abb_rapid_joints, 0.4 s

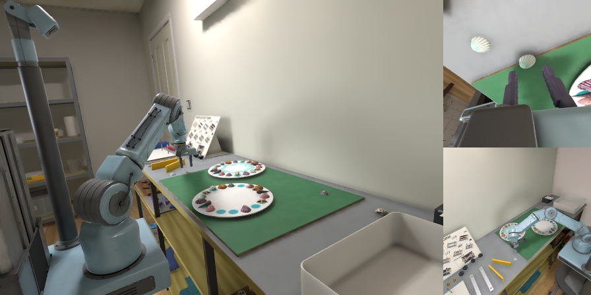R joints -35 52 31 72 -48 74 -29, 453 488 895, 0 0 -100, 97 -23 0, 38. Torso joints 467. Camera 58 -699 1221, 46 86 -20, 87 -49 -9
MoveAbsJ [-35.2,51.8,31.1,72.2,-48.0,74.5,-28.7], vmax, fine, tool0;
g_MoveTo 38.5;
Set_torso [466.5];

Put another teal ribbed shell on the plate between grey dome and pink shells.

MoveAbsJ [-34.9,53.9,31.0,73.8,-48.2,70.6,-20.4], vmax, fine, tool0;
